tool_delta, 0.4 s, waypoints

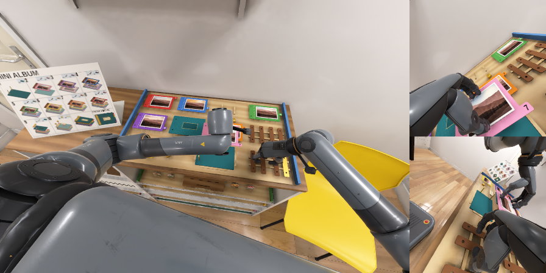R 252 603 274, 0 100 0, -95 1 31, 16, tips 17 24 108, 26 69 109, 6 44 75, -13 40 67. L 75 540 389, 0 100 1, -13 1 -99, 58, tips 16 -10 124, 27 -82 125, 6 -86 125, -15 -78 121. Base. Head 19 56. Camera 645, 0 83 56, 100 0 0

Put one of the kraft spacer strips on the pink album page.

R500500500500500500501t500500500i500500500m500499499r500500499 L490568509499500500486t502487499i499507499m500504499r500499500 B500500500 E501500
